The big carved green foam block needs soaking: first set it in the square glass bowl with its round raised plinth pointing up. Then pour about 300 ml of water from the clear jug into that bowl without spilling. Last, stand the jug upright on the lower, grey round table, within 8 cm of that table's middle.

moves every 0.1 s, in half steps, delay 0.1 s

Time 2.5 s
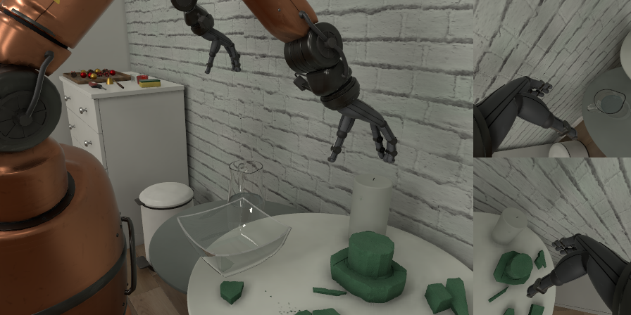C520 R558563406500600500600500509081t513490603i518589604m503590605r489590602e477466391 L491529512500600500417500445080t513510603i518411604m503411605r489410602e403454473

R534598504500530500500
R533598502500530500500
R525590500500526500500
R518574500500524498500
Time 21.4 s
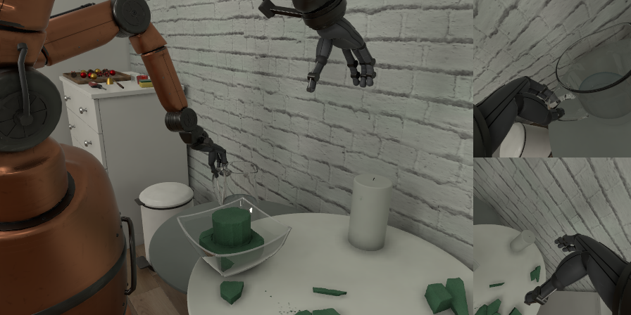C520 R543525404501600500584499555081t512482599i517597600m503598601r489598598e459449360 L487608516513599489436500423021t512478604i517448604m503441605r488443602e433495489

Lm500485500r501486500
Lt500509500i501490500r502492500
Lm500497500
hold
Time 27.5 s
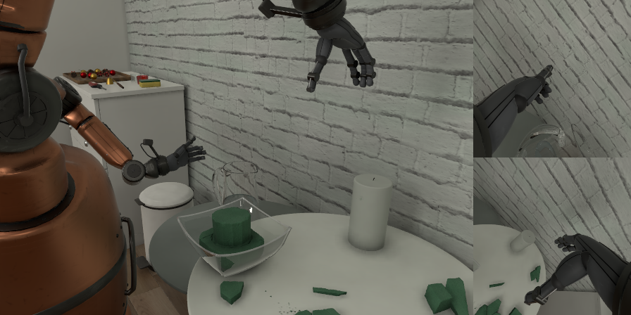C520 R543525404501600500584499555081t512482599i517597600m503598601r489598598e459449360 L473595522595478477475490404000t554419566i519433588m504429594r489434589e373550513

L505546497
L509564498500502500500
L511568496
L516562494500502500500
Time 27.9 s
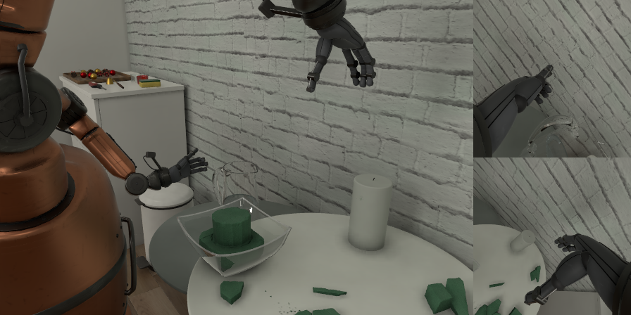C520 R543525404501600500584499555081t512482599i517597600m503598601r489598598e459449360 L475607522594478476473490404000t554419566i519433588m504429593r489434589e379559509

L516552494
L515538495
L511522496
L505508497
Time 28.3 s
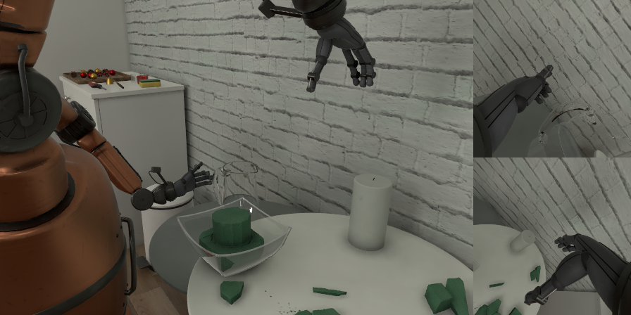C520 R543525404501600500584499555081t512482599i517597600m503598601r489598598e459449360 L478616521594478475472490404000t554419566i519433588m504429593r489434589e384566505

hold
hold
L515496497
L530492493
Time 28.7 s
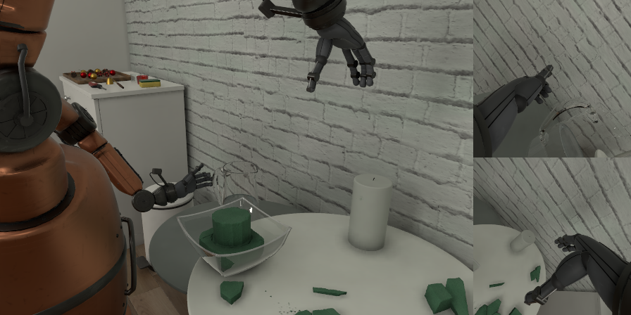C520 R543525404501600500584499555081t512482599i517597600m503598601r489598598e459449360 L481616520594478475472490404000t554419566i519433588m504429593r489434589e385566505

L544490488500502500500
L549488485
L544486480
L535488475e512504493
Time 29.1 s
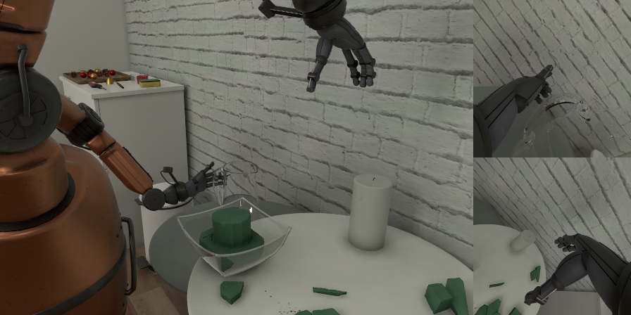C520 R543525404501600500584499555081t512482599i517597600m503598601r489598598e459449360 L490614517594478474472490405000t554419566i519433588m504429593r489434589e391566504

L519492474
L506492477
L501496486
hold
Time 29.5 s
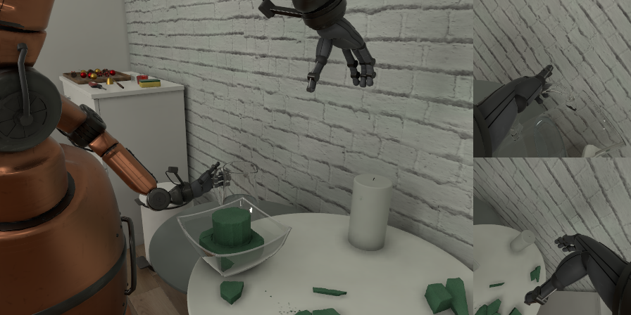C520 R543525404501600500584499555081t512482599i517597600m503598601r489598598e459449360 L492612512594478474472490405000t554419566i519433588m504429593r489434589e392567503

hold
Li500511494m500512493r501512494
hold
Li500510494m500512493r501511493
Li499509493m500510492r500509492
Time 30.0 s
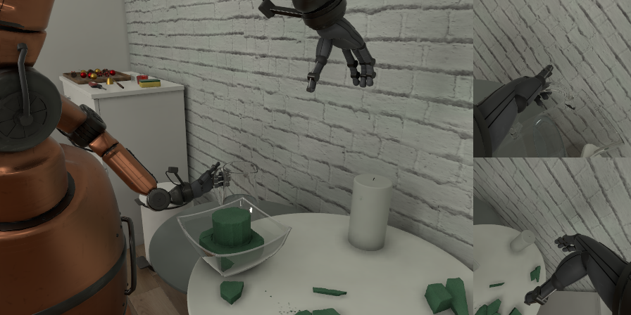C520 R543525404501600500584499555081t512482599i517597600m503598601r489598598e459449360 L492612512594478474472490405000t554419566i519442583m504440587r490444583e392567503

Li499508492m500509491r499500500
Li500507492m500508491r500498502
Li500505491m500506491
Li500505491m500506490
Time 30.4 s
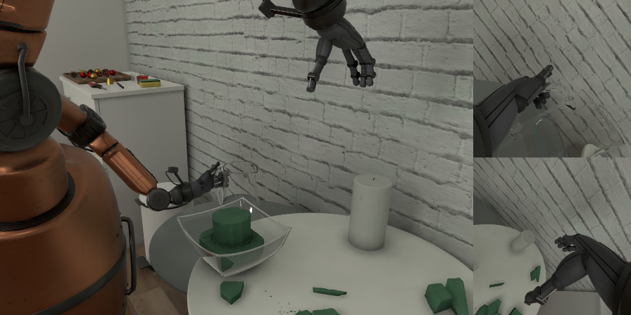C520 R543525404501600500584499555081t512482599i517597600m503598601r489598598e459449360 L492612512594478474471490405000t554419566i519451574m504450577r489446582e392567503

Li500505491m500505490
Li500500499m500500499r500502498
Lt498500500i500500499m500500499r500503498
Lt497499500i500501498m500501498r500504497
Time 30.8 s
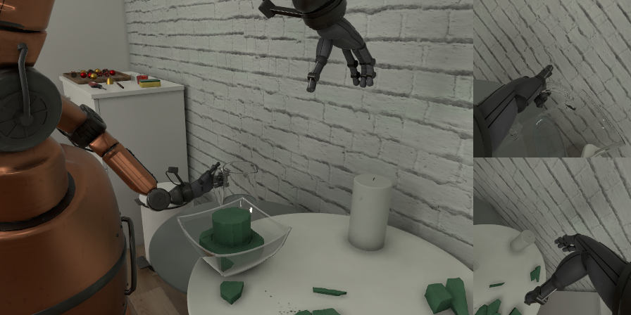C520 R543525404501600500584499555081t512482599i517597600m503598601r489598598e459449360 L492612512594478474471490405000t554419566i519455567m504454569r490446582e392567503

Lt496498500i500501497m500501497r500504496
Lt496498500i500501497m500501496r500504496
Lt495498499i500501497m500501496r500504496
Li500501496m500501496r500503496
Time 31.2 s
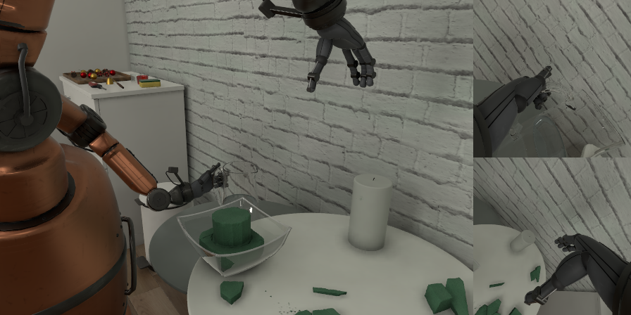C520 R543525404501600500584499555081t512482599i517597600m503598601r489598598e459449360 L492612512594478474471490405000t550418566i519456565m504455566r490451577e392567503

Lm500501497
Lt498499500i500501497m500501497r500503496
Li500501497m500501497r500503496
L498492500498500500500i500501496m500500496
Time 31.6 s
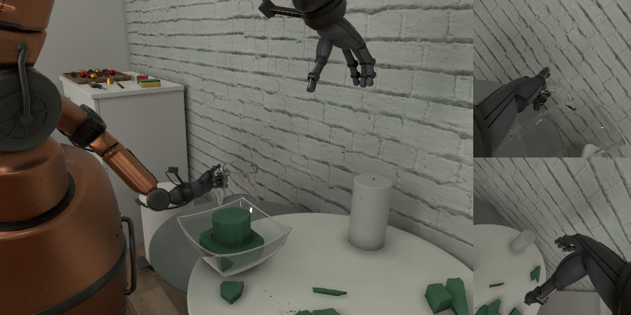C520 R543525404501600500584499555081t512482599i517597600m503598601r489598598e459449360 L492612512594478474471490405000t547416566i519457563m504456562r489454573e392567503

L498486500r500502497
L498476501497500497500i500501496m500500497r500502497
L500464502497500495500m500500497r500502497
L499458504i500500496m500500497r500502497
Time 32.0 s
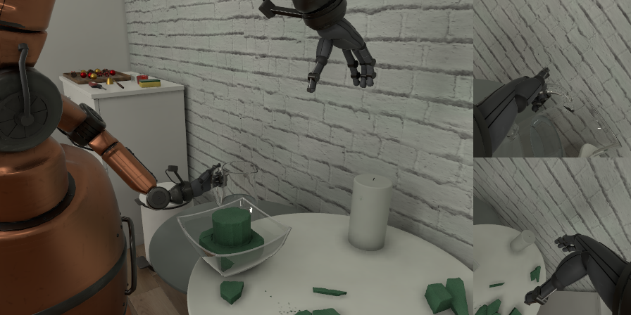C520 R543526405501600500584499555081t512482599i517597600m503598601r489598598e459449360 L492610512594476474471488405000t546416566i518460562m504456558r490457569e391565505

L500454502497500497500i501500495m500500497r500502497
L500456502495500495500m500500497r500501497
L500460498r500501497
L500466498495500495500i501498493m500499496r500501497
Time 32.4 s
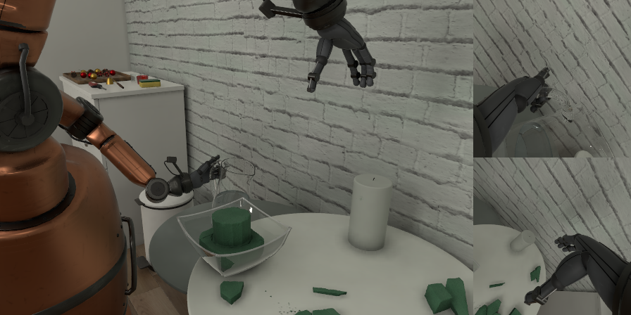C520 R543525405501600500584499555081t512482599i517597600m503598601r489598598e459449360 L492602512593474475471488405000t546416566i518464562m504457557r490458566e388561508

L500474500m500499496r500501497
L502474499495500497500i501498493r500501497
Lm500499496r500501497
L500490498492500498500i501498493r500501497
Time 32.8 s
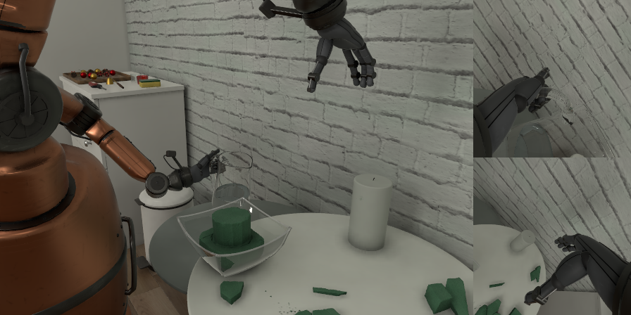C520 R543526405501600500584499555081t512482599i517597600m503598601r489598598e459449360 L492598512593473475471489405000t546416566i517465561m504458555r490459562e388559509

Lm500499496r500501497
L500492498r500501497
L503486497498504500500i502498493r500500497
L506478493501506502500m501499496r500500497
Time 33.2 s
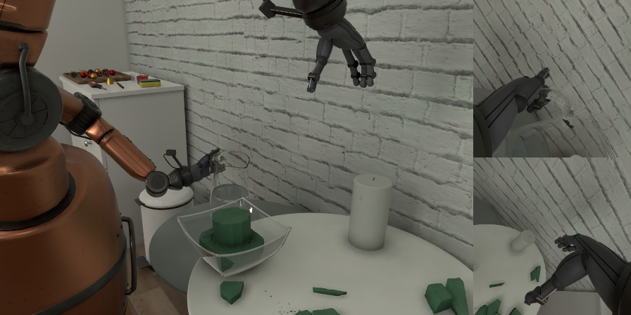C520 R543526405501600500584499555081t512482599i517597600m503598601r489598598e459449360 L492598512593473475471488405000t546416566i517467559m504460554r490459559e388559509

L511466490507510504500r500500497
L514458485513514507500i502497493r500500497
L516452477516516510500m500498496r500500497
L517446471518516510500i502497493m500498496r500500497
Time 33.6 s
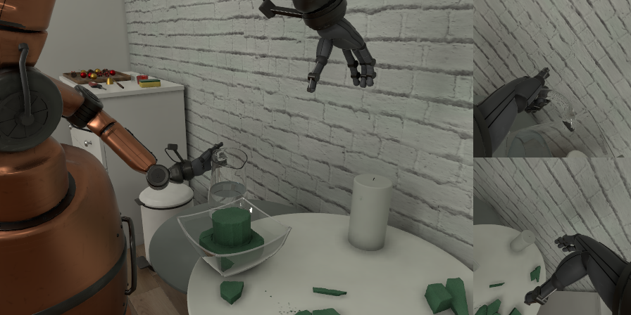C520 R543526405501600500584499555081t512482599i517597600m503598601r489598598e459449360 L494592509591481464463497407000t546416566i517468557m504461553r490459556e389551512

L519442463519516509500m500498496r500500497
L520440458520518511500i502497493m500498496
L522438452520518511500m500497496r500500497
L521436445520516511500m500497496
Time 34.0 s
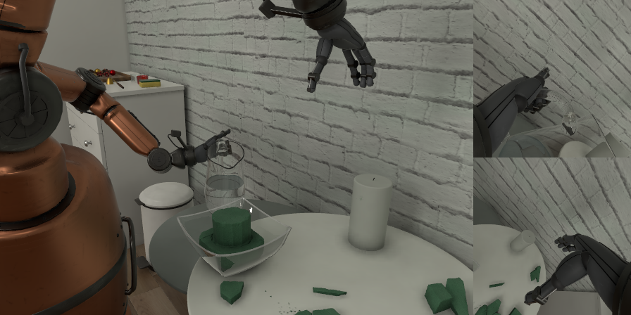C520 R543526405501600500584500555081t512482599i517597600m503598601r489598598e459449360 L499581501587495450451510413000t546416566i517470554m504463552r490459553e392538515

L522436442520516513500
L521434439523516514500m501497496r500500497
L517436438523516514500
L514442442521516513500
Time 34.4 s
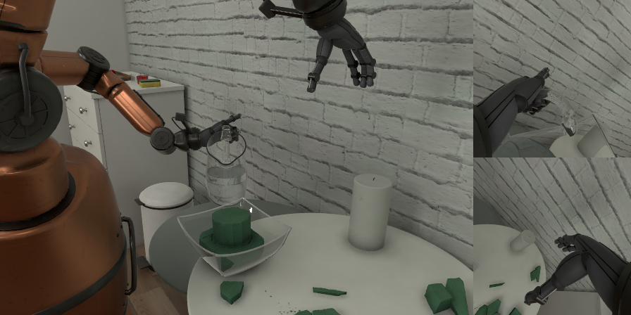C520 R543526405501600500584500555081t512482599i517597600m503598601r489598598e459449360 L503569487580511441440521423000t546416566i517470553m504463550r490460551e397523516

L509452453520514513500m500497496r500499497
L504460464516512512500t502501500
L502470476512510511500t505502501
L499478485510506509500t507503501m500497496r500499497
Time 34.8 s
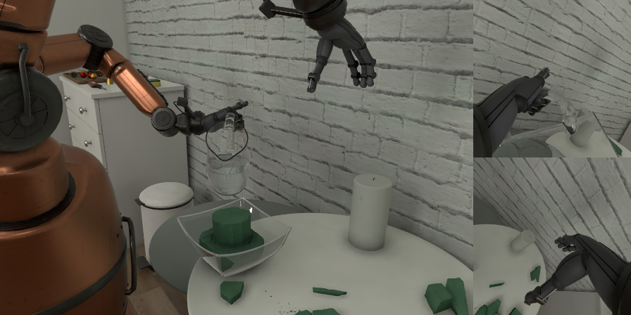C520 R543526405501600500584499555081t512482599i517597600m503598601r489598598e459449360 L505561477573524436431527433000t546416566i518470553m504463550r490460550e400512514

L497486493t507503501
L499490498504502507500
Lr500499497
Lm500497496
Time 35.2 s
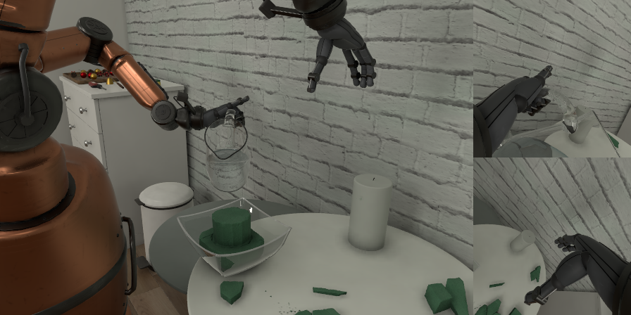C520 R543526405501600500584499555081t512482599i517597600m503598601r489598598e459449360 L505560476570528435429528435000t554419567i518470553m504463549r490461550e401509514

hold
L498494500503500505500
Lr499499497
hold
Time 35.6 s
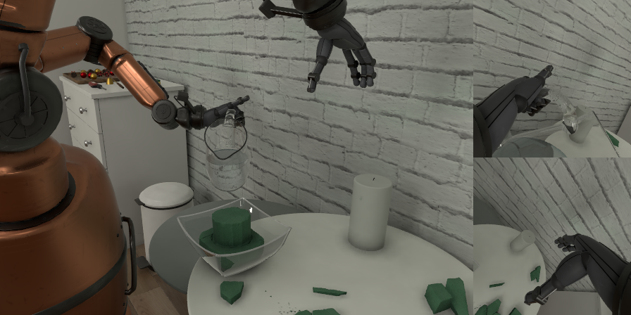C520 R543526405501600500584499555081t512482599i517597600m503598601r489598598e459449360 L505560476570528435429528436000t554419567i518470553m504464549r490461549e401509513

L498492500505500505500
L499492498509500504500r500499497
L501494496512500501500m501497496
L505498495516500500500
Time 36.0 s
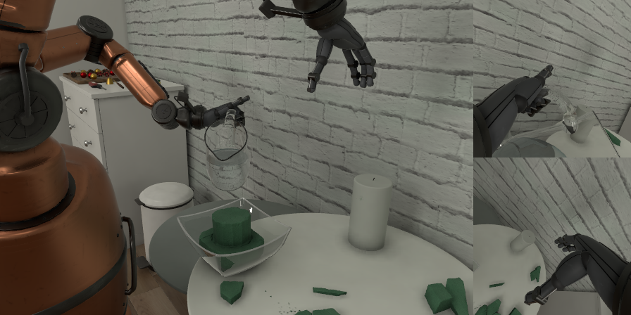C520 R543526405501600500584499555081t512482599i517597600m503598601r489598598e459449360 L506560475571530436429531437000t554419567i518470552m504464549r489461549e402509513

L512500495519502498500
L514502493519504496500r500499497
L512502493519504496500m500497496
L512502493519504496500
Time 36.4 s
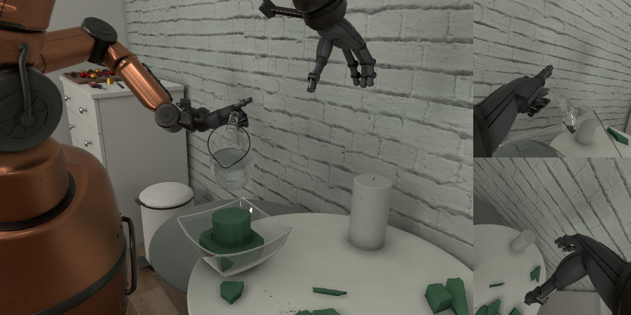C520 R543526405501600500584499555081t512482599i517597600m503598601r489598598e459449360 L509562474571534439430542442000t554419567i518470552m504464548r490462548e406511512

L510502494519504496500
L504502493518502500500
L500498492516500502500
L498496491516500502500
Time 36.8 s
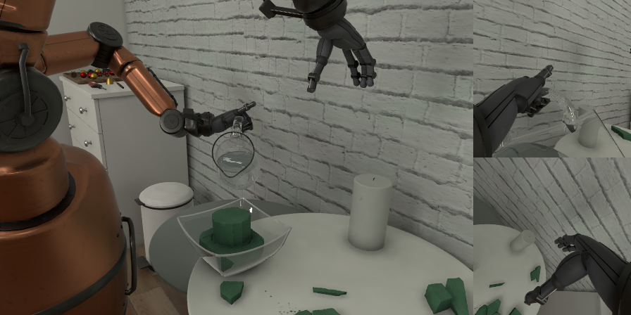C520 R543526405501600500584500555081t512482599i517597600m503598601r489598598e459449360 L511564472572538441431552449000t554419567i518469552m504464548r490462548e409513511

L497498493516500504500
L497498495514500503500
L495496495512500503500e498502500
L495496495512500503500e498502500
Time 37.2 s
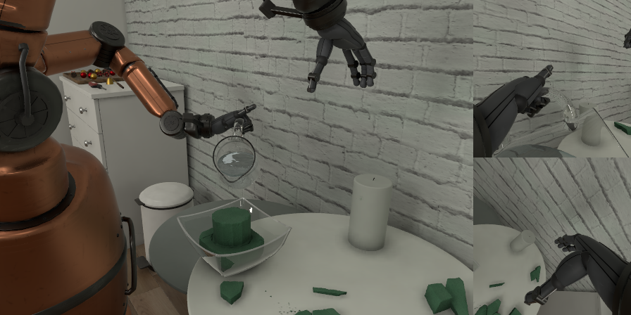C520 R543526405501600500584500555081t512482599i517597600m503598601r489598598e459449360 L511565471572541444432557453000t554419566i518469552m504464548r490462548e409514511

L495496495511500505500e507496496
L497494493513500505500e512490493
L497496495513500505500e510486492
L495498495513500505500r500498497e510488492
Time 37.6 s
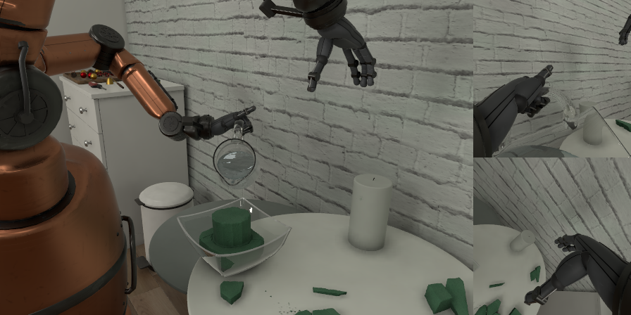C520 R543526405501600500584499555081t512482599i517597600m503598601r489598598e459449360 L511566470573544447433559456000t554419566i518469552m504464548r490463548e409515511

L495494495514502503500e510484492
L495490495512502503500e510482492
L497488495511500505500e510484492
L497486493513500505500e508478492
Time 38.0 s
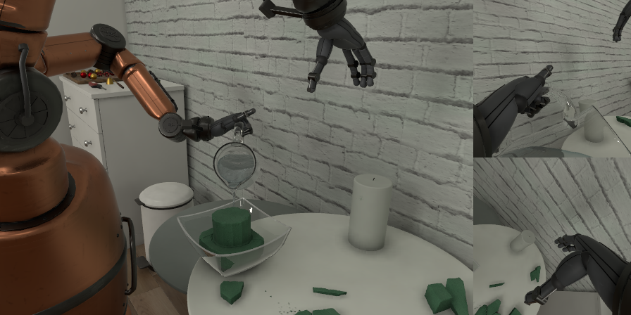C520 R543526405501600500584499555081t512482599i517597600m503598601r489598598e459449360 L511567469573546449433562460000t554419566i518469551m504464548r490463547e410514511

L495488495511500505500e508480492
Le508484494
L496490501507500504500e506486493
Le507488496
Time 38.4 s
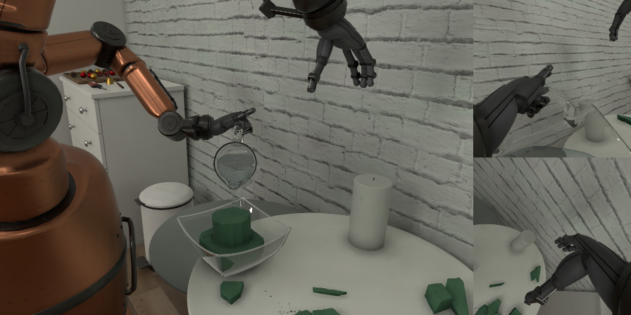C520 R543526405501600500584499555081t512482599i517597600m503598601r489598598e459449360 L511566468573547451433564462000t554419566i518469551m504464548r490463547e411513510

Le507488496
Lr499498497e505486495
Le507488496
L498492501e507490496
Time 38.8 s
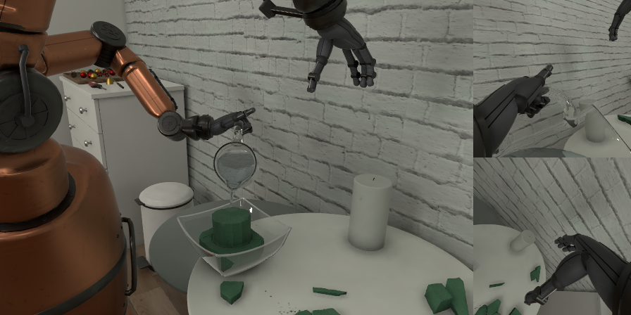C520 R543525405501600500584499555081t512482599i517597600m503598601r489598598e459449360 L510566468573547451433564462000t554419566i518469551m504464548r490463547e411512510

Lr500498497e507490496
Le507488496
Le507488496
Le507488496
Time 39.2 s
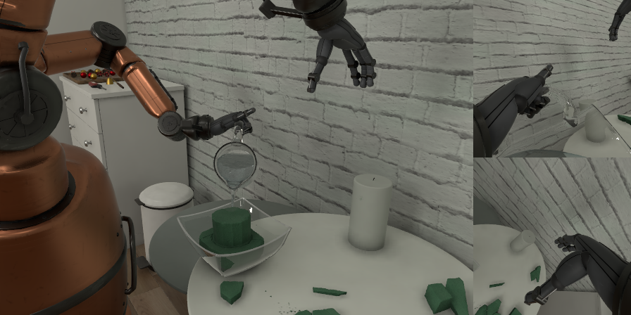C520 R543526405501600500584500555081t512482599i517597600m503598601r489598598e459449360 L510566468573547451433564462000t554419566i518469551m504464547r490464547e411513510

Le507488496
Le507488496
Le507488496
Le507488496
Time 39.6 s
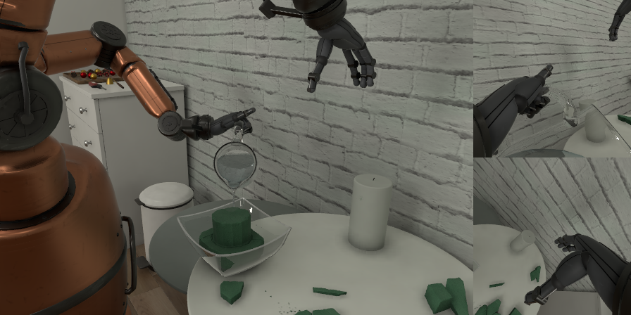C520 R543526405501600500584499555081t512482599i517597600m503598601r489598598e459449360 L511566468573547451433564462000t554419566i518469551m504464547r490464547e411513510

Le507488496
Le507488496
L497488497509500504500e508486492
L497486495511500505500e511482490
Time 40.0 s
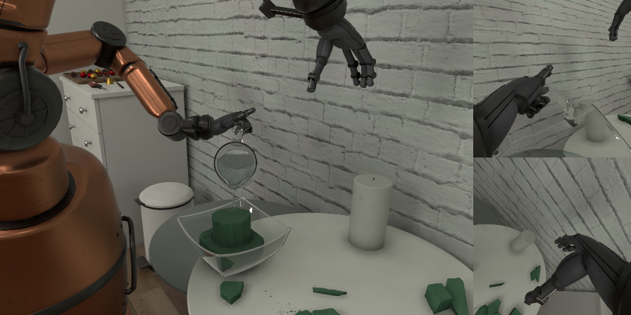C520 R543526405501600500584499555081t512482599i517597600m503598601r489598598e459449360 L511566468573547451433564462000t554419566i518469551m504464547r490464547e411512510

L495486495513500505500e509478490
L495486495513500505500r500498497e509478490
L495486495513500505500e509480490
L496484493514502503500e511478488
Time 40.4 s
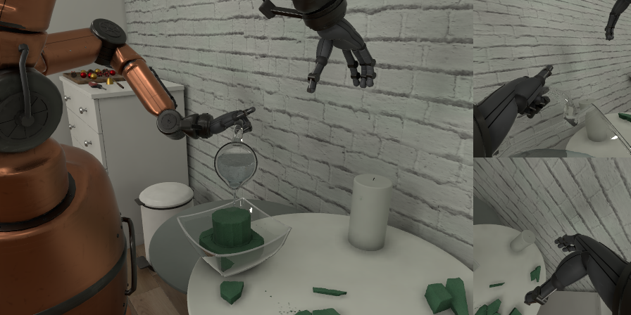C520 R543526405501600500584500555081t512482599i517597600m503598601r489598598e459449360 L510565466573550454433566465000t554419566i518468551m504464547r490464547e411510510

L496486493514502503500e511480488
L497486493513500505500e509480490
L497486495511500505500e509482490
L495486495514500503500e511480488
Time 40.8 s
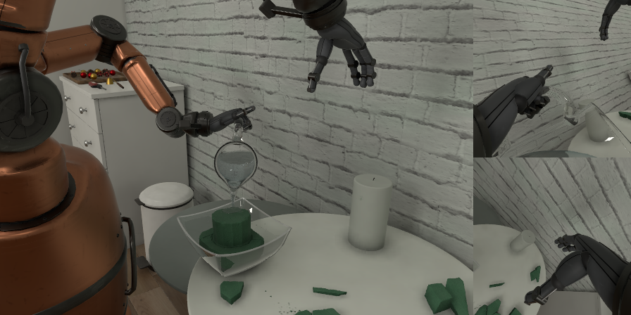C520 R543526405501600500584499555081t512482599i517597600m503598601r489598598e459449360 L510564465573552456433568469000t554419566i518468551m504464547r490464547e412508509

L495488495514500503500e511478486
L495488495513500505500e509480488
L495490495e507484489
Le508488494
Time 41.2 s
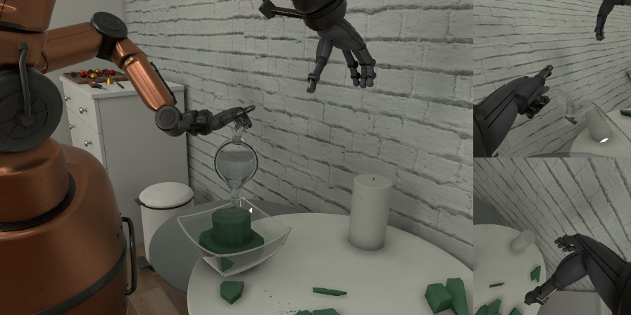C520 R543526405501600500584500555081t512482599i517597600m503598601r489598598e459449360 L510563464574554459434570473000t554419566i518468551m504464547r490464547e413506508

Le508490494
Le508490494
Le508490494
Le508490494
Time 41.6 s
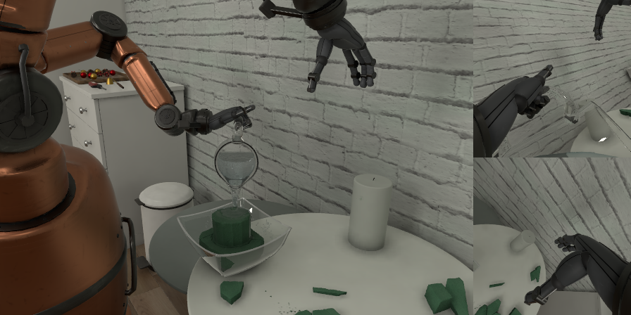C520 R543526405501600500584499555081t512482599i517597600m503598601r489598598e459449360 L510563463574554459434570473000t554419566i518468551m504464547r490464547e413506508

Le508490494
Le508490494
Le508490494
Le508490494
